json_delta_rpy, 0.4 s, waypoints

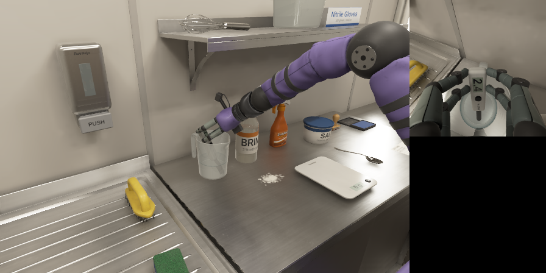R 190 -704 154, 37 -71 -60, -88 -47 0, 29, tips 18 -23 146, 18 23 146, -18 23 146, -18 -23 146. Camera 634 21 527, -47 -78 -41, -85 53 -2

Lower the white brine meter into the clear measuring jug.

{"arm": {"position": {"x": -4.1, "y": 8.2, "z": 11.0}, "grip": 0.29, "thumb": {"thumb_x": 0.0, "thumb_y": -3.7, "thumb_z": 0.0}, "index": {"index_x": 0.0, "index_y": 4.1, "index_z": 0.1}, "middle": {"middle_x": 0.0, "middle_y": 4.2, "middle_z": 0.2}, "ring": {"ring_x": 0.0, "ring_y": -3.4, "ring_z": 0.1}}}
